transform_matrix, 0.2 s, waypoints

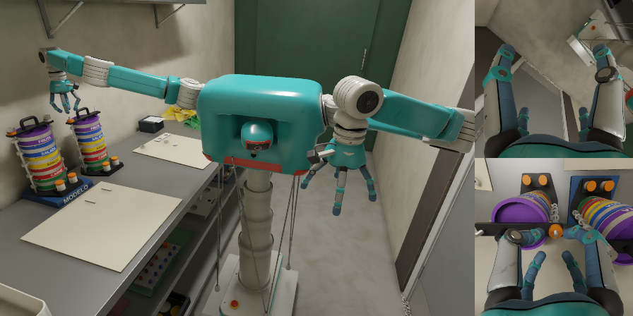R 119 -820 325, 0 0 -100, 69 -72 0, 40, tips 0 -27 123, 27 0 123, 0 27 124, -27 0 123. L 408 278 340, 0 0 -100, 0 -100 0, 126, tips 0 73 123, 73 0 123, 0 -73 123, -73 0 123. Base. Camera 959 226 696, -83 -28 -47, -32 95 0
right matrix: 0.725 0.689 -0.002 0.119 0.689 -0.725 -0.002 -0.820 -0.003 0.000 -1.000 0.325; gripper: 0.040; thumb: 0.000 -0.027 0.123; index: 0.027 0.000 0.123; middle: 0.000 0.027 0.124; ring: -0.027 0.000 0.123
left matrix: 1.000 -0.001 -0.002 0.408 -0.001 -1.000 0.000 0.278 -0.002 0.000 -1.000 0.340; gripper: 0.126; thumb: 0.000 0.073 0.123; index: 0.073 0.000 0.123; middle: 0.000 -0.073 0.123; ring: -0.073 0.000 0.123
base: 0.000 0.000 0.000

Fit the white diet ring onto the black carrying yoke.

right matrix: 0.725 0.689 -0.002 0.101 0.689 -0.725 -0.002 -0.808 -0.002 0.000 -1.000 0.343; gripper: 0.041; thumb: 0.000 -0.027 0.124; index: 0.026 0.000 0.124; ring: -0.028 0.000 0.123
left matrix: 1.000 -0.001 0.000 0.407 -0.001 -1.000 0.000 0.278 0.000 0.000 -1.000 0.340
base: 0.000 0.000 -0.001
